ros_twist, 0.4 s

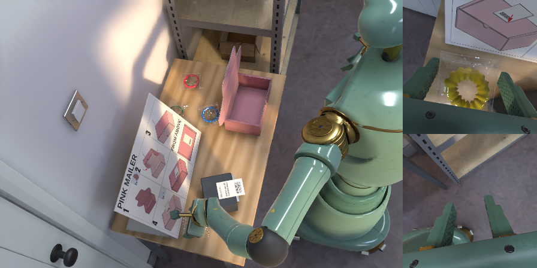R 285 -299 768, 53 3 -85, 11 -99 3, 40. L 286 597 824, 36 22 -91, 53 -84 0, 81. Base. Camera -101 709 2153, 39 -25 -88, -71 -69 -12

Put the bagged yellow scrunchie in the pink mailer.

right_twist: {linear: {x: 0.000, y: 0.000, z: 0.000}, angular: {x: 0.00, y: 0.00, z: 0.00}}
right_gripper: {position: 0.040}
left_twist: {linear: {x: 0.108, y: -0.122, z: 0.166}, angular: {x: -0.01, y: 0.00, z: -0.02}}
left_gripper: {position: 0.035}
cmd_vel: {linear: {x: 0.000, y: 0.000}, angular: {z: -0.001}}
